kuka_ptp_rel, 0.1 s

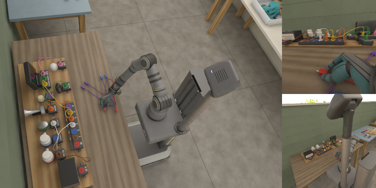R joints 82 53 26 117 64 40 -94, 374 -161 13, 16 71 -68, 97 -24 -2, 5, tips 13 26 105, 13 51 106, 5 36 63. Torso joints 578. Base. Camera 609 500 1556, -30 -40 -87, -93 32 17

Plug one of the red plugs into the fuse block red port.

GRIP(0.0)
SET_thumb({thumb_x 1.0, thumb_y 5.7, thumb_z -2.6})
SET_index({index_x 1.4, index_y -6.2, index_z -3.5})
SET_middle({middle_x 0.0, middle_y -0.5, middle_z -1.9})
